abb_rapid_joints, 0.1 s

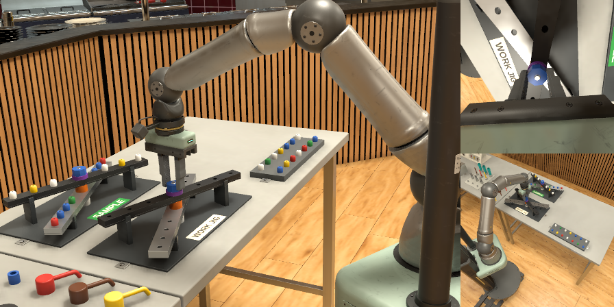R joints -46 33 -16 86 10 62 98, 507 325 903, 0 0 -100, 94 34 0, 31. Torso joints 408. Base. Camera -646 965 1422, 78 -54 -33, -58 -81 -4
MoveAbsJ [-46.2,32.6,-16.3,86.2,9.7,62.4,98.2], vmax, fine, tool0;
g_MoveTo 30.7;
Set_torso [407.8];
Set_base [0.0,0.0,0.0];

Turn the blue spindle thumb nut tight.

MoveAbsJ [-46.4,32.7,-16.6,86.2,9.9,62.3,99.5], vmax, fine, tool0;
g_MoveTo 45.7;
Set_base [0.1,0.0,0.0];
